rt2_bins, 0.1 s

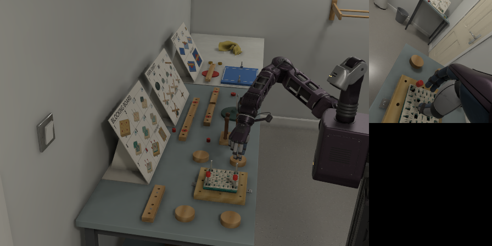R 385 39 154, 0 0 -100, 16 99 0, 30, tips 13 18 105, 20 61 105, 5 61 106, -8 34 56, -18 33 50. Base. Camera 112 1468 991, 29 -85 -44, -94 -34 3

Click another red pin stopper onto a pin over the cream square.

0 128 128 128 128 128 128 160 128 128 128 128 128 128 128 128 128 128 128 128 128 128 128 128 108 134
